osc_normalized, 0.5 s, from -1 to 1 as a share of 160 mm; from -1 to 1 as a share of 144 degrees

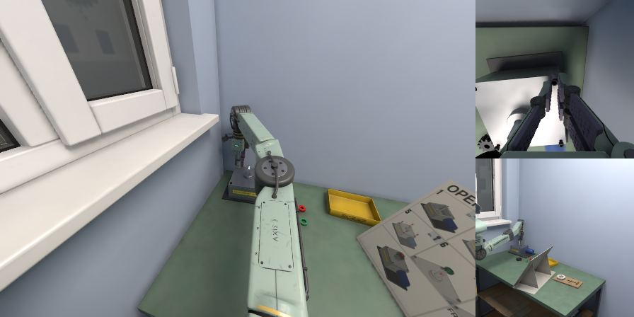R 885 223 101, 0 3 -100, 100 -1 0, 8. Base. Camera 242 27 535, 82 26 -51, 30 -95 0

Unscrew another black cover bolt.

[0.030, 0.016, -0.004, -0.004, -0.008, 0.388, 0.88, 0.000, 0.000, 0.000]
